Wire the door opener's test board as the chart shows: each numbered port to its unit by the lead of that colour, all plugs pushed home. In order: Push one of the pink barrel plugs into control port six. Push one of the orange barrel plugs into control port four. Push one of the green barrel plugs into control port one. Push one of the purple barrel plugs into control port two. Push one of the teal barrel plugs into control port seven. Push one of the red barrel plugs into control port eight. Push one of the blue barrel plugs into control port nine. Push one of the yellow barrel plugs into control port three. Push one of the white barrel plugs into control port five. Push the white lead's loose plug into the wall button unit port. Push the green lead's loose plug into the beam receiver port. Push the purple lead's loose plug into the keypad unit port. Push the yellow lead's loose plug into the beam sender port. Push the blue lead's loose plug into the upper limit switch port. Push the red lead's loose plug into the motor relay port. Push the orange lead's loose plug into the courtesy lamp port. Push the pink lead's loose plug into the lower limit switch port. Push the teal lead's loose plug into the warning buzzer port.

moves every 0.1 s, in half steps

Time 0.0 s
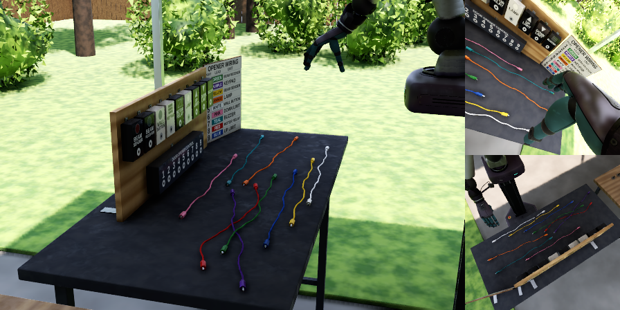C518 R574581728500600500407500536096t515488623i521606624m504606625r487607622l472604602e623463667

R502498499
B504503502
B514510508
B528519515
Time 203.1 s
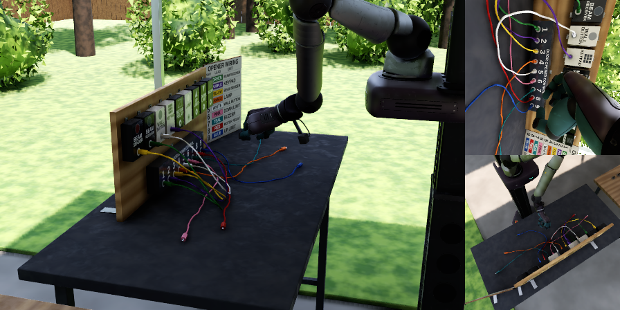C518 R516628679478564573404500472008t518531606i518564608m506543574r490540566l479539559e545520600

R588536589502538499500
R589536591502538499500
R589536591500538500500
R589536591500538500500
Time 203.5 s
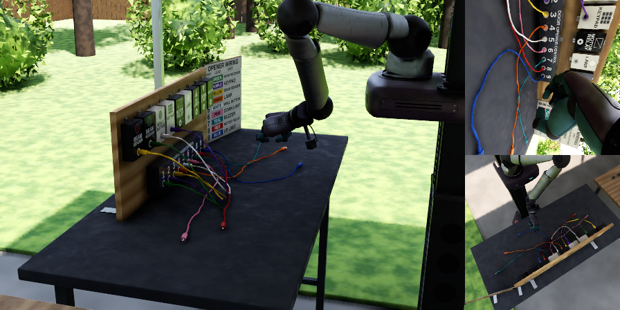C518 R532634695496564577400500495008t518531606i518564608m506543574r490540566l479539559e538530607

R591536590500536500500
R589538591502538499500e469566561
R588542589502538499500
R580548583502540499500
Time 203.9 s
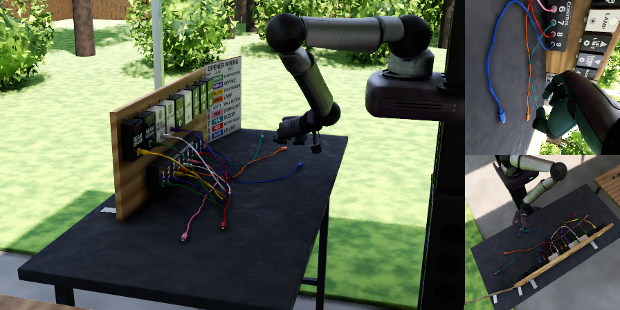C518 R548641710513563576401500517008t518531606i518564608m506543574r490540566l479539559e532541619

R563558566502542499500
R543566546502542499500
R522562524500536500500
R509552507500526500500
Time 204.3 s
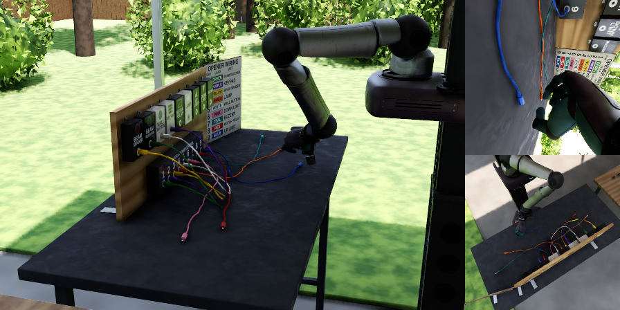C518 R555652718531563571408500540008t518531606i518564608m506543574r490540566l479539559e530551626

R503532501500516500500
hold
hold
hold
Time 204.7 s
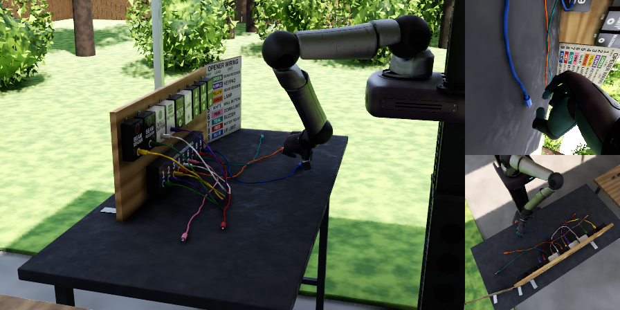C518 R556655718535563570410500544008t518531606i518564608m506543574r490540566l479539559e530553626

R501512502t500498500i500502500
R501526502
R503534501
R502532499
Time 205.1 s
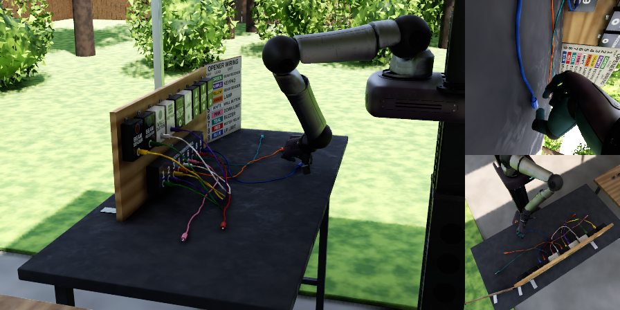C518 R555659718535563570410500544011t518529606i518566608m506543574r490540566l479539559e531556626

R503528501
R501524502
R503516501
hold
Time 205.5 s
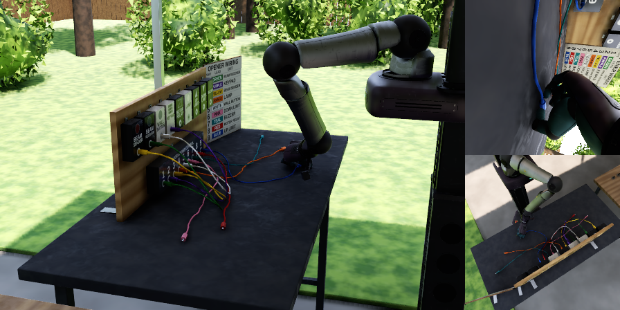C518 R555663718535563570410500544011t517529606i518566608m506543574r490540566l479539559e531560627

hold
Rt500505500i500495500
hold
hold
R503502501i501495500
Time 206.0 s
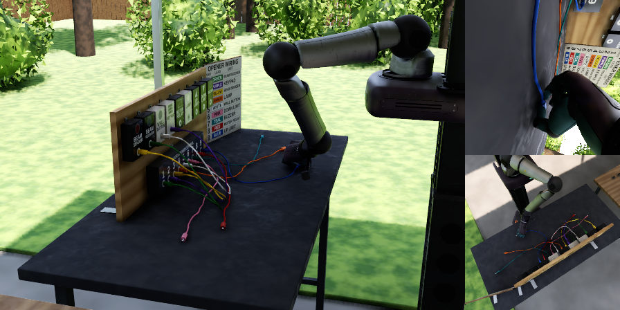C518 R555663718534563570410500544005t517533606i518563608m506543574r490540566l479539559e531560627

Ri501495500
Ri501495500
Rt500502500i500495500
Rt500503500i500495500
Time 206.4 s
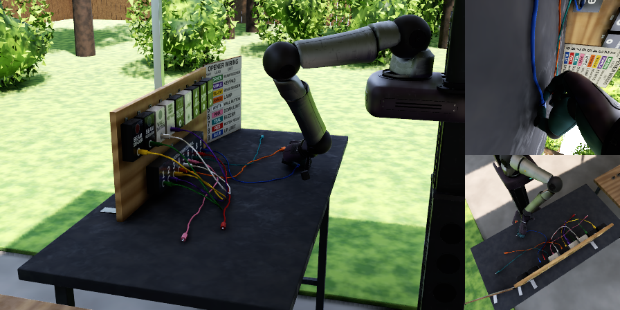C518 R555663718534563570410500544002t517534606i518559608m506543574r490540566l479539559e531560627

Rt501502499i501497498
Rt501508495i502491494m500500497r500500498l500500498
Rt502515491i503485490r500500497
Rt502516491i503484490m500500497l501500497
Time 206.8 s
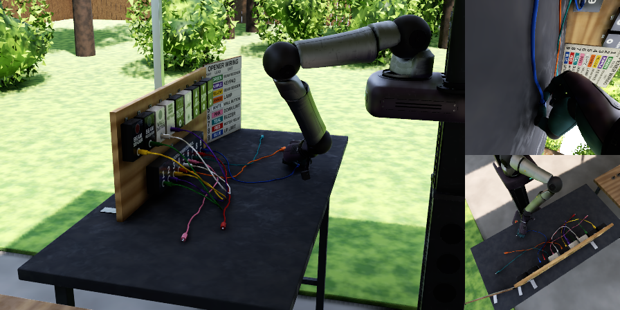C518 R555663718534563570410500544001t517535605i519558607m506543572r490540564l479539558e531560627

Rt502517491i503483490m500500497r500500497
Rm500500497r500500497l501501498
Rt502517490m500500497l500500498
Rm500500497r500500497l500500498
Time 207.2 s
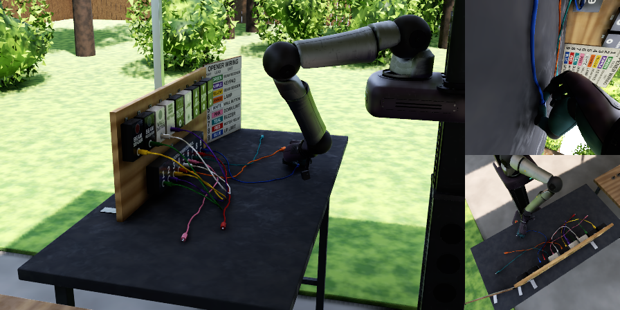C518 R555663718534563570410500544000t517536606i519559608m506543568r490540561l479540555e531560627

hold
Rm500500497r500501497l500501498
R504500500
R504488499498494501500
R502470499498488501500m500501498r499501499l500501498
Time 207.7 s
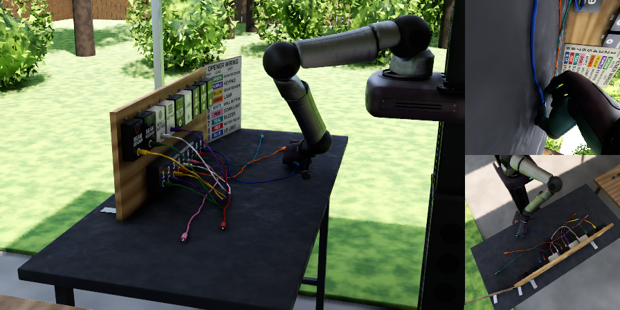C518 R555662718534563570410500544000t517536606i519558608m506543565r491541557l479540552e531559627

R496450501500480500500t502515491i503484490
R488436502500476500500t502511494i502488493m500501498r499501499
R475418501500470500500t501507496i501491495m500501498r500501499l500501499
R460402502500464500500m500501499
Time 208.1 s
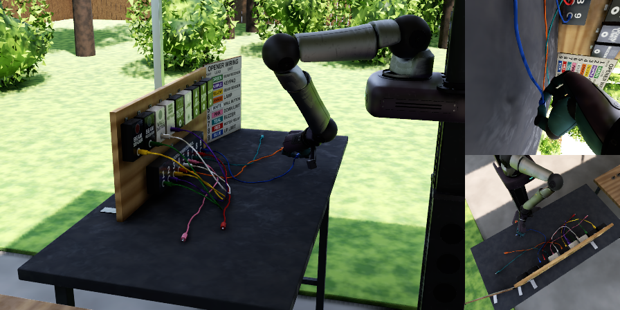C518 R553652718524563574405500531001t517535606i518558608m506545562r490542556l478542551e530553626

R451388501498460501500r500501499
R448382502498456501500t501510495i502490494m500500501
R448382502498456501500t502512494i503489493
R446388503500454500500t502513493i503487492
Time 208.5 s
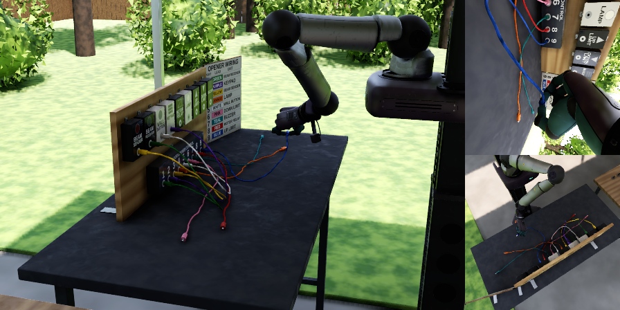C518 R543632718505564577400501506001t517535606i519558608m506545563r490543555l478542550e531538626

R442402504499454503500t502515492i502485491e507432514
R440418505499452503500t502516490i501484489
R440440505498454501500t503517490i504483489
R437460504500454500500
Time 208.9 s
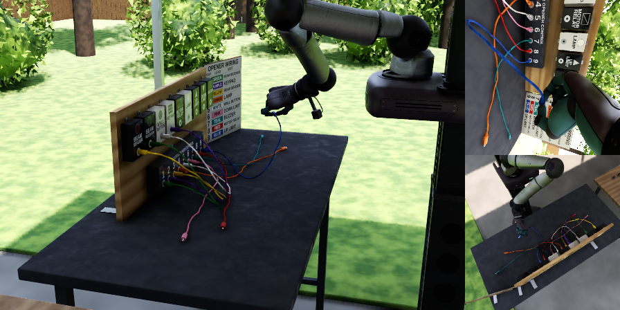C518 R531617718483564575402500478001t517535606i518558608m506545563r490543555l478542550e532527629

R436480505500454500500i504483488
R434492505500452500500
R434498507498452501500
R432500506498452501500
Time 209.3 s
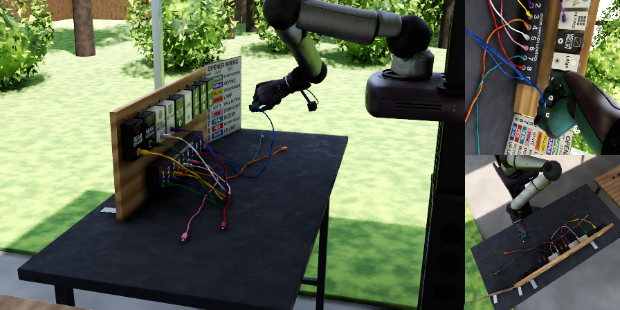C518 R518615719463564567413501452001t518535606i518558608m506545563r490543555l478542550e531528635

R432502506498452501500e491532538
R432502506498452501500
R434502507500454500500
R433500508500454500500
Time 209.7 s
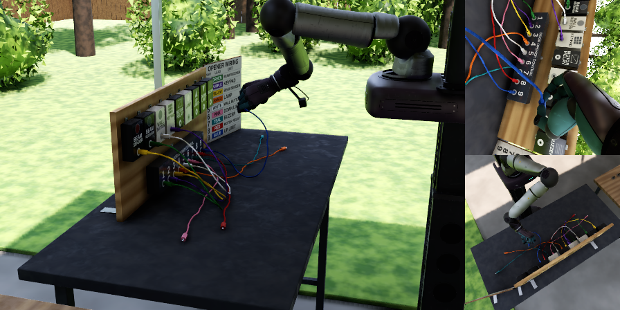C518 R505615719446565554430500429001t518535606i518558608m506545563r490543555l478542550e529534642

R433500508500454500500
R432502506498452501500t501513492i503486491
R432502506498452501500t500509495i502490494m500500499r500501499
R431502509500454500500t500507496i502492495r500501500
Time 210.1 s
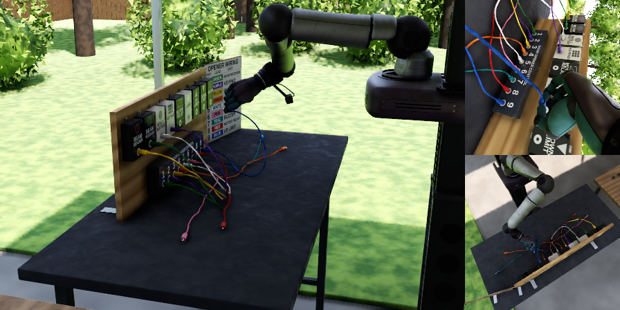C518 R492616720433565536453500412002t518535606i518558608m506545563r490543555l478542550e529538651

R431504511500460500500
R434506512500468500500e504536552
R441510513500476500500m500500501
R451512512500482500500
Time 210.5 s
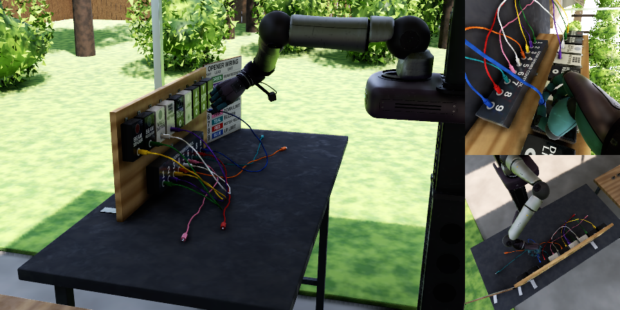C518 R480617722427565521473500404002t518535606i519558608m506545562r490544555l478542550e530544659

R469508507t501509496i501491495
Rt501508496i501492495
R498500501
hold
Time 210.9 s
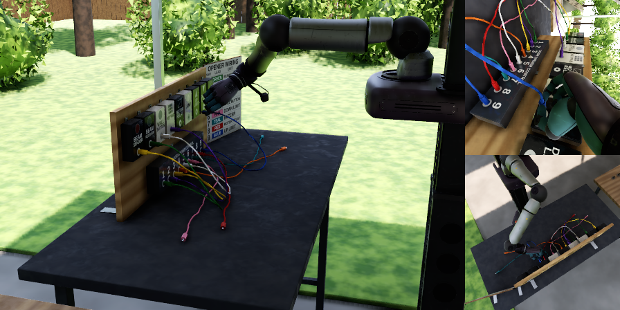C518 R476618723426565518477500403002t518535606i519558608m506545563r490544555l478542550e530546662

hold
R494500502
R489498504
R487498505
R491498503
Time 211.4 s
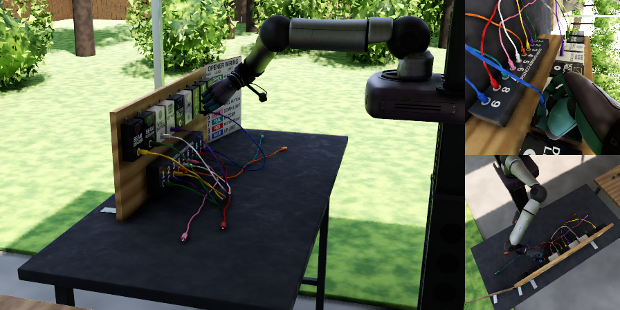C518 R474618723426565518477500403002t518535606i519558608m506545563r490544555l478542550e531546663

R492498503
R492498503
R492498503
R492498501
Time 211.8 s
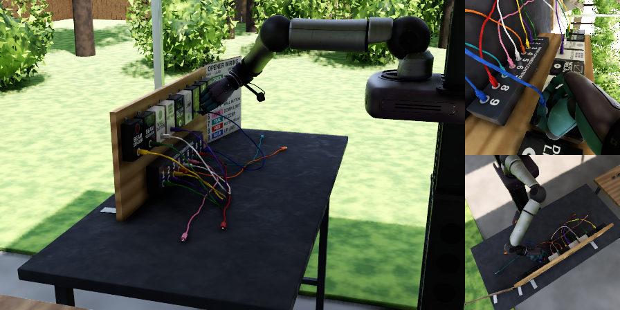C518 R473618724426565518477500403002t518535606i519558608m506545563r490544555l478542550e531546664

R492498501i501491496l500500501
R490498502t501511495i502490495
R490498502t501513493i502488493
R490498502t500514493i502486492
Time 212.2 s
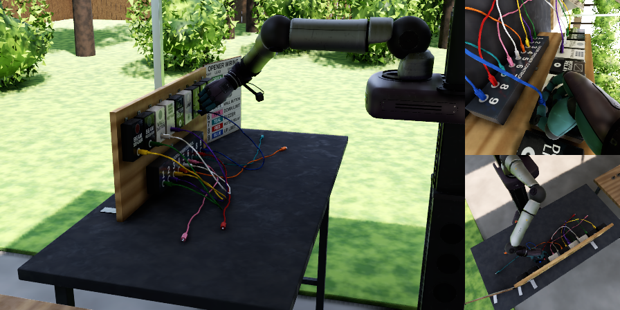C518 R472618724426565518477500403002t519535606i520558608m506545563r490544556l478542551e531546664

R487500500t501516492i502485491
R485498501t501517490i503483489
R485498501
R484498502
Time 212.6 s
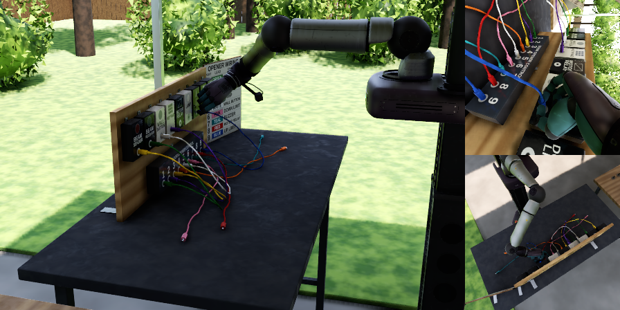C518 R471618724427566518477500403002t519535605i519558607m506545563r490544556l478542551e531547665

R484498502i503483490
R488500502
hold
hold
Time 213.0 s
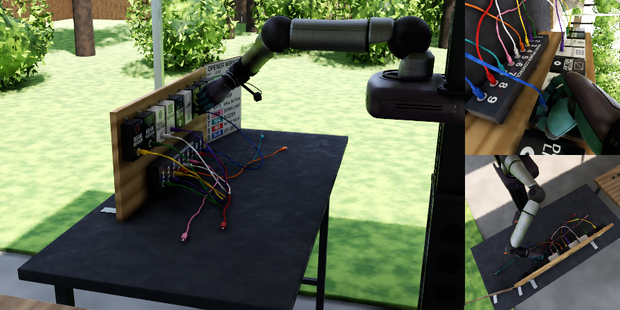C518 R470618724427565518477500403002t519535606i519558607m506545563r490544556l478542551e531547665

hold
R494498500500500500500t500509496i502491496
R500500500t500501500i500499500
R502500499t500498500i499502500
R504500499t500495501i499504500
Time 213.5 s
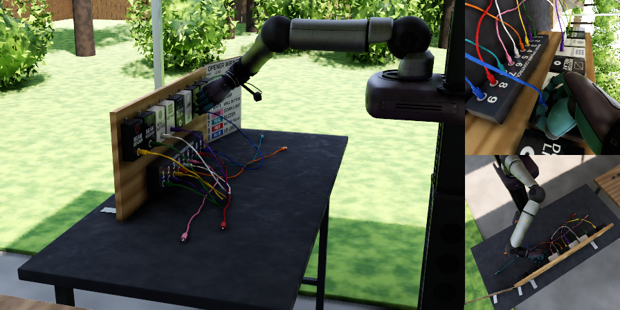C518 R470618724427566518477500403003t520534606i519558607m506545563r490544556l478542551e531547665

hold
R508496499t500498500i500502500
R514482497t499500500i499502500m500499505r500498504l501498503
R523468494m500499506r500497506l501497504
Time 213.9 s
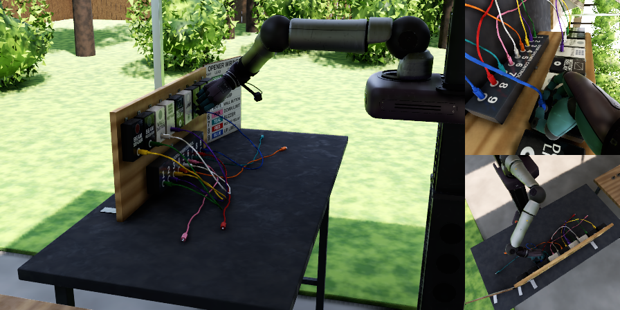C518 R471618724427566518477500403008t519530606i519562607m506545564r490543557l478542552e531546665

R539456479499502498500t498500500m500500506r500499504l500499503
R557456464499506496500m500500506r500497504l501498503e492460443
R573466439497514491500m500499505r500498503l501498503e490460414
R582480416495520487500m500500502r500498503
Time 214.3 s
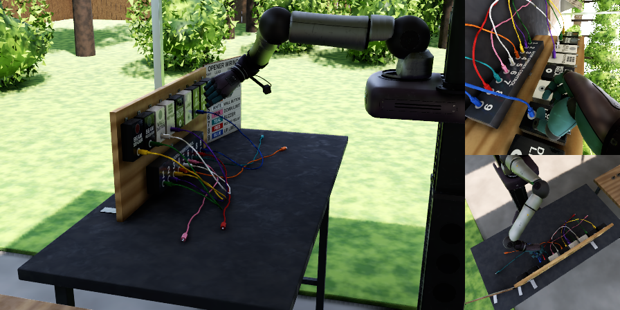C518 R479611719429567520473500404008t518530606i518563607m506544572r490539563l479538556e530539656

R587492400494524483500m500500502r500500502l500500502
R587496395493526481500
R589498395492526479500r500501501e515460379
R589500395490528480500r500501501l500501501e523462383
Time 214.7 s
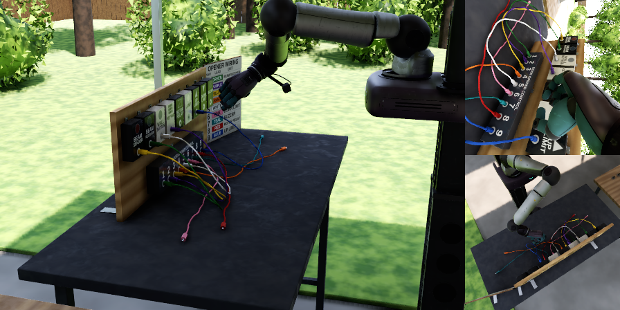C518 R494610701439575527459500409008t517530606i518563607m506544574r490539565l479538558e530532635

R584502392490528480500r500501501e532462384
R574508389489530481500e540458383
R555518384486532480500e550460381
R534528379484536480500e560460380
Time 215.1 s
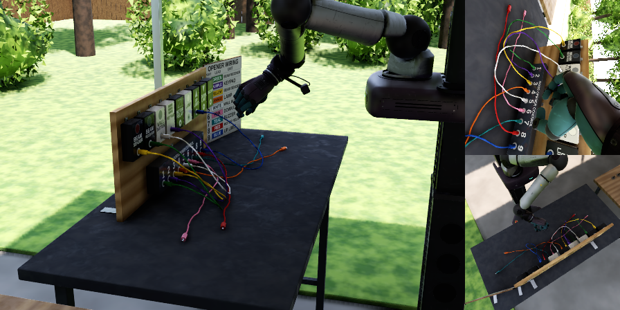C518 R507612682454583532443500418008t517530606i518563607m506544574r490540566l478539559e536525615

R514536376483536478500e568462385
R498542375482538479500e572464394
R491544378480538480500e571466410
R489546378480538482500
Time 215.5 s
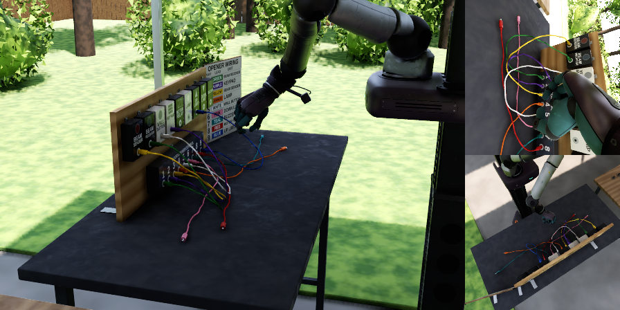C518 R508619660472591531426500433008t517530606i518563607m506544574r490540566l478539559e548519596

R489546378479538484500
R489546378477538485500e555474452
R489546378476538488500e547480461
R489546378476538488500e541486468
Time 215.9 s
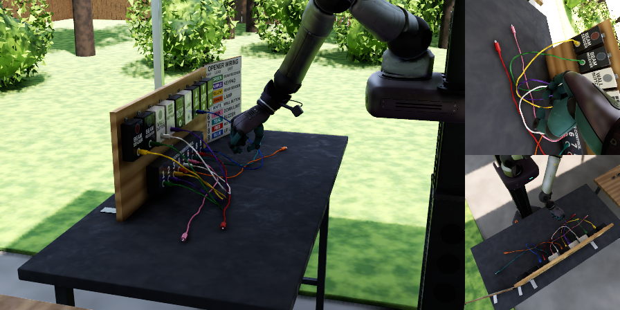C518 R506628639487597523412500452008t517530606i518563607m506544574r490540566l478539559e558514587

R491546378477538489500e535490474
R492546379475538490500e528496477
R492548379474536493500e521506477
R490548382474536493500e517516477
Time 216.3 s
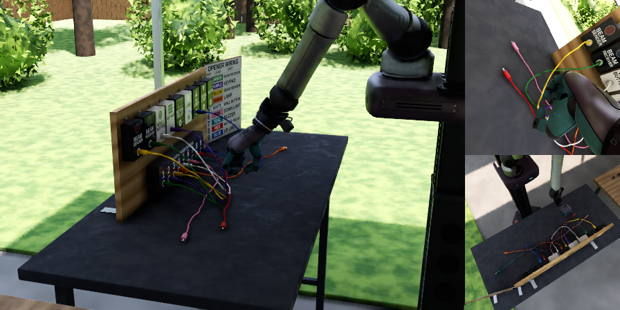C518 R504636617497599510404500473008t517530606i518563607m506544574r490540566l478539559e563513583

R487552390475536495500
R481554403473538497500
R468562431474538499500
R458568460474536499500
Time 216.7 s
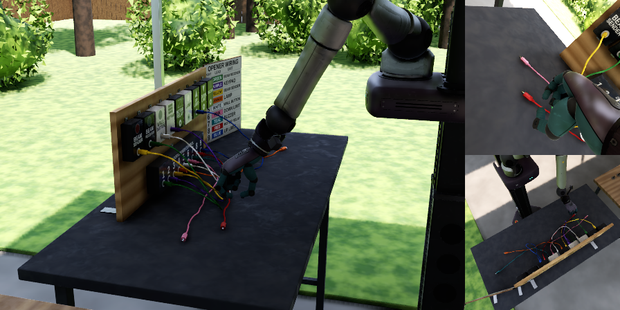C518 R501646598500600494400500496008t517530606i518563607m506544574r490540566l478539559e563519579

R455564489478530499500
R461552504484522502500
R477532506490512502500
hold
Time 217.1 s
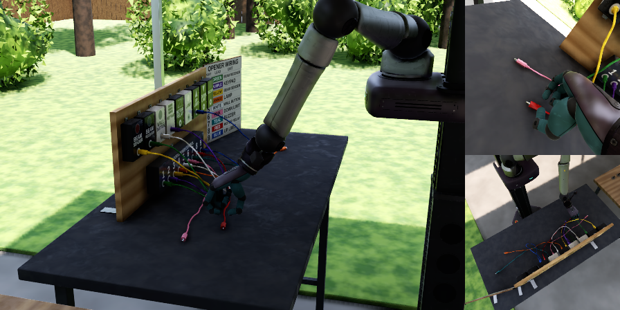C518 R493656597499599484401500511008t517530606i518563607m506544574r490540566l478539559e556528582

hold
hold
R501510502501498502500t500498500i500502500
R501524504501496502500
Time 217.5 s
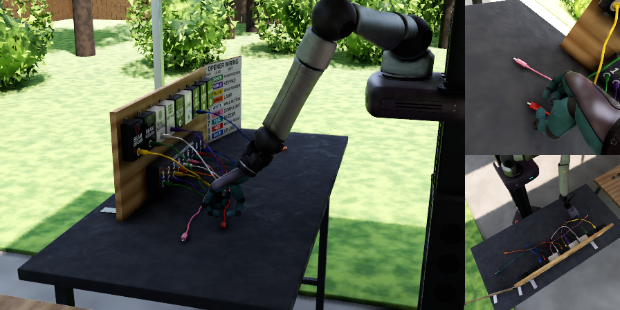C518 R493658597498599483401500510010t517529606i518564607m506544574r490540566l478539559e556529582

R501532504e499538492
R501530504e498536494
R503526501e500534494
R503522501e500524496
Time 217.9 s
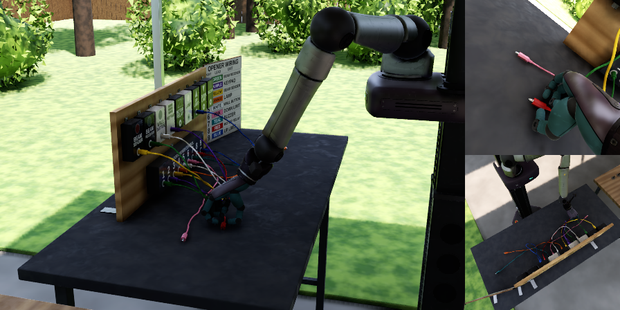C518 R493663597498599483400500509011t518529606i518565608m506544574r490540566l478539559e555535582

R503514501e499516498
Re501510497
hold
R503500501
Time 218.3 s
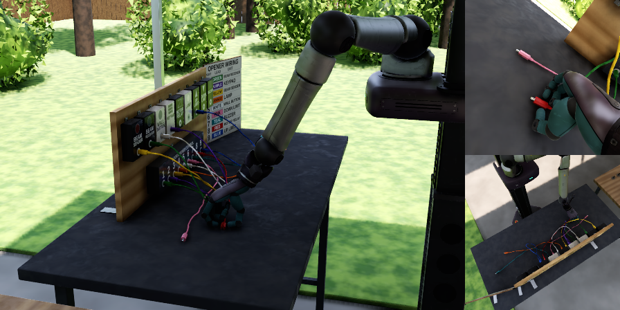C518 R493665597498599483400500509011t518529606i518565607m506544574r490540566l478539559e555537581

Rt500500501
hold
R503502501
R503504501
R503506501t500499501
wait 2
Rt500504501i500496500
hold
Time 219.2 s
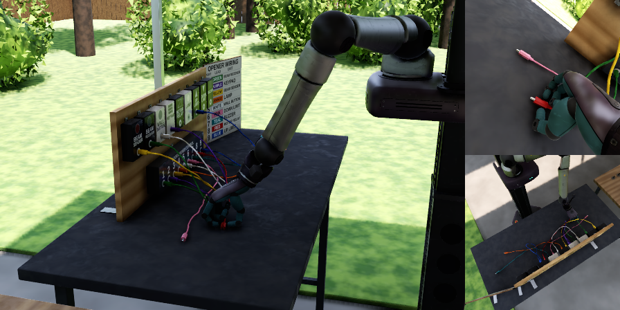C518 R493665597498599483400500509009t518530606i518563607m506544574r490540566l478539559e555537581

Ri500496501
Rt500503500i501496500
Ri501495500
Rt500502500
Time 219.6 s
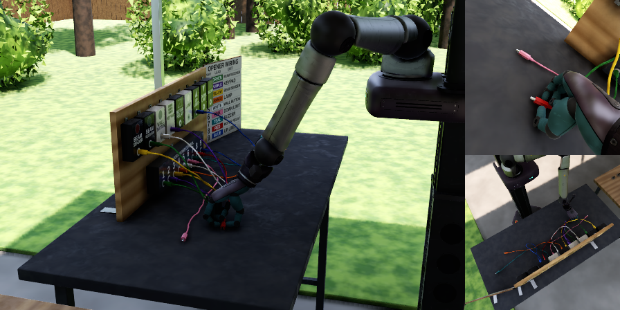C518 R493665597498599483400500509003t518533605i519558607m506544574r490540566l478539559e555537581

Rt500498501i500500501
Rt501506498i501494497m500500499r500500499
Rt501513494i502488493m500500497r500500497l501500497
Rt502518491i503484490
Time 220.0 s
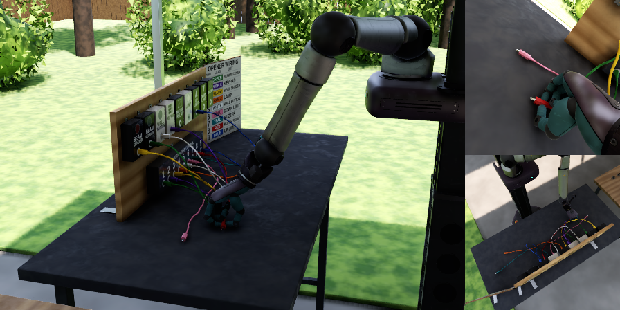C518 R493665597498599483400499509000t518535604i519556606m506544572r490540564l479539558e555538581

Rm500500497r500500497
Rm500500497r500500497l501501498
Rt502516492i503485491m500500497l501501498
Ri503484491m500500497r500500497l500500498
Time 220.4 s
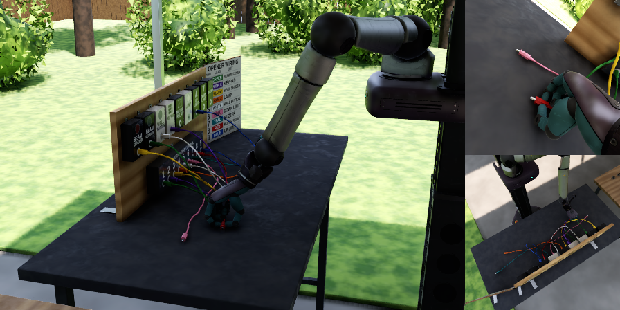C518 R493665597498599483400499509000t518536604i519556606m507544568r490540561l479540555e555538581

Rm500500497l500500498
Rm500500497r500501497l500500498
R503500501
R504488500500504500500t502516491m500500497l500501498
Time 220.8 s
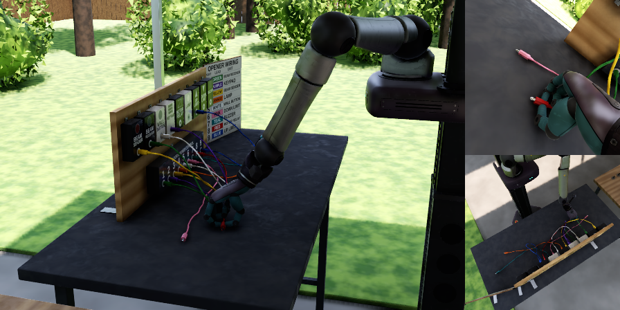C518 R493665597498599483400499509000t518536605i519556607m507544565r490541558l479540553e555538581

R508472504499512498500m500501498r499501498
R517460511499518498500t502515492i503485491m500501498
R532458524499520498500t501511495i501488494m500501498l500501499
R560464542501524497500t501507497i502492496r500501499
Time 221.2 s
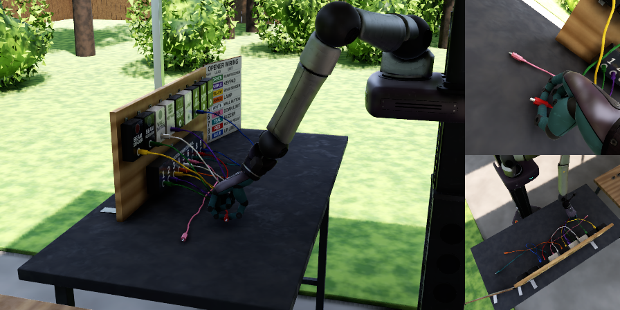C518 R496659599497599483402500520000t517536605i524556608m507545562r490542556l478541551e558532580

R582466559501528497500
R597468573501532497500i496493496r500501499e542474474
R600468580499534498500t502509496i498491495m500500501r500501500e537474478
R598470587499536498500t502511495i500489494e527480486
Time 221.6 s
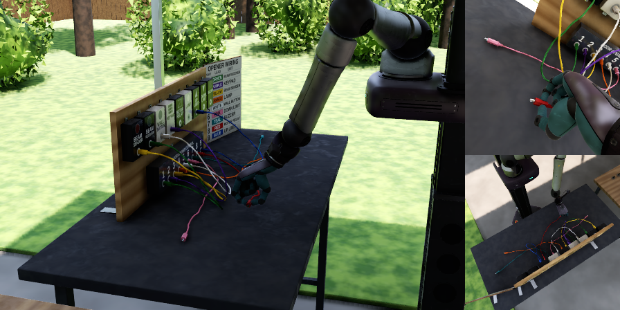C518 R512653611495599484408502538001t517535605i519557608m507545562r490543556l478542551e564527576

R590470593499540498500t502513494i502487492e515476494
R577474593500544496500t502514493i502485491e505478502
R562474592500546496500t503516491i502484489e492478514
R541468587499546496500t503517490i504483488e483466523
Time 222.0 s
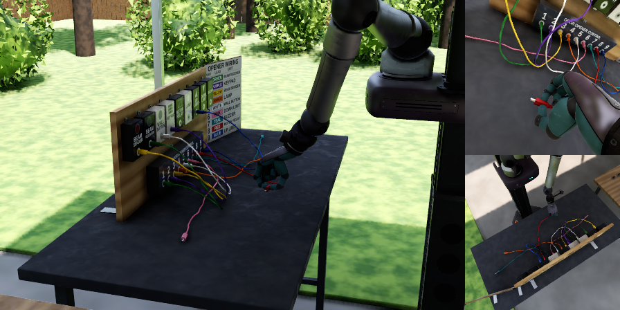C518 R525649627493599485421504561000t517536605i519556608m507545563r490543556l478542551e565523576

R524456581499546496500t502516492i503484490
R501440572499546496500t502511495i503488493m500500499
R486424565499546496500t501507497i501491495r500501499
R468410559499546496500t502508496i502490494
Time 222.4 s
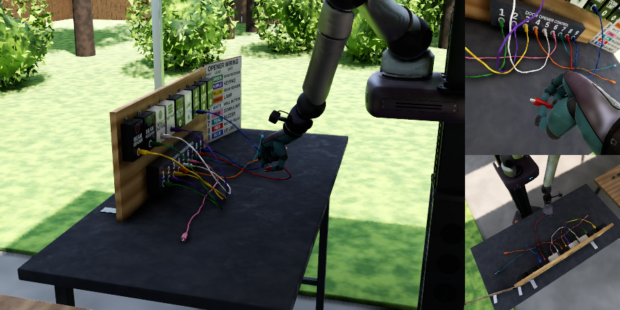C518 R525638640491599486441506580001t517535606i518556608m507545562r490544555l478542551e562512583

R457400556499544496500t501508497i502491495
R446404556499544496500t501509496m500500501
R439414559497546497500t501511495i502489493r500499500
R428432565497546497500t502513494i503487492
